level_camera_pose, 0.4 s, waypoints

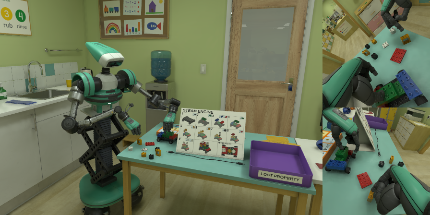R -152 575 1621, 27 91 31, 73 2 -68, 0, tips 21 44 80, 17 46 124, 6 44 74, -10 40 66, -22 39 60. L 46 572 1659, 2 100 1, 44 -1 90, 28, tips 14 -17 124, 15 -76 125, 7 -43 74, -10 -40 66, -21 -39 60. Base. Camera 655, 0 23 97, 100 -1 0
R462644655527591531573502432000t500500500i500500500m500500500r500500500l500500500 L512643665502600501544499590028t500500500i500500500m500500500r500500500l500500500 B500500500

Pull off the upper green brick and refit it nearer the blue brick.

R462644655527591532573502432000t500501500i499501501r501500500l500500501 L512643665501600500544500590025t501498501
